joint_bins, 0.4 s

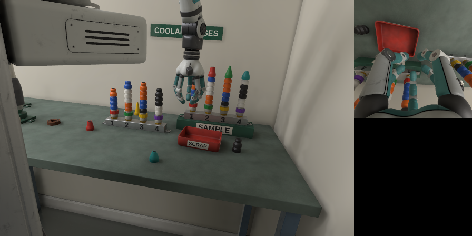R joints -11 38 115 1 26 -64, 517 93 1033, 0 0 -100, 26 97 0, 40, tips 0 -28 147, 27 -9 147, 16 23 147, -16 22 146, -27 -9 146. Torso joints 911. Base. Camera -85 -428 1231, 68 65 -33, 70 -71 6

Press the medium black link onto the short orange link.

165 154 105 129 123 92 65 128 128 128 128 128 128 128 128 128 128 128 128 128 128 128 128 128 128 128
